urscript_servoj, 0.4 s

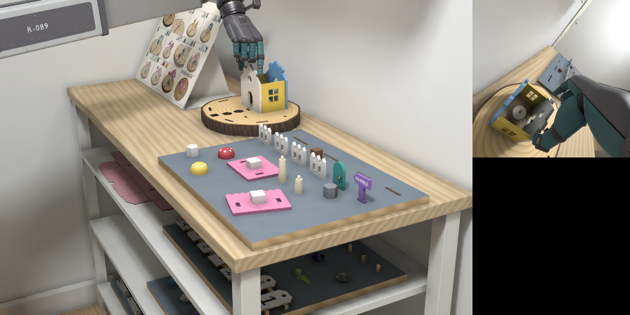R joints -13 94 246 -38 -102 98, 767 41 135, -2 -3 -100, -2 -100 3, 54, tips 15 -4 122, 15 97 120, 7 34 78, -8 29 71, -17 30 62. Torso joints 583. Base. Camera 16 -1348 505, 42 83 -36, 89 -46 -3
servoj([-0.2190, 1.6386, 0.246, -0.6677, -1.7849, 1.7077])
rq_move(106)
set_thumb([0.015, -0.004, 0.122])
set_index([0.015, 0.097, 0.120])
set_middle([0.007, 0.034, 0.078])
set_ring([-0.008, 0.029, 0.071])
set_little([-0.017, 0.030, 0.062])
set_torso([0.583])
set_base([0.000, 0.000, 0.0000])

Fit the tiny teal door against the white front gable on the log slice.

servoj([-0.2013, 1.6856, 0.243, -0.6769, -1.8111, 1.6631])
rq_move(108)
set_thumb([0.015, -0.003, 0.122])
set_middle([0.006, 0.036, 0.086])
set_ring([-0.008, 0.030, 0.076])
set_little([-0.017, 0.031, 0.067])
